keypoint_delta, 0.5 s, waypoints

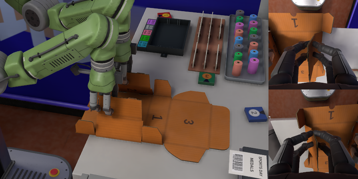R -88 723 795, -1 100 0, 24 0 97, 0, tips 18 -6 141, 18 6 142, -18 8 142, -18 -5 141. L -46 722 931, 0 100 1, 22 -1 98, 0, tips 18 3 140, 18 -9 143, -18 -9 144, -18 4 143. Base. Camera 805, 0 63 77, 100 1 0

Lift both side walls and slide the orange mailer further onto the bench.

R492498500504500500504500500t500513493i500468476m500471480r500531478 L493498503501501498501500498t500490495i500532478m500532478r500466475 B517499499
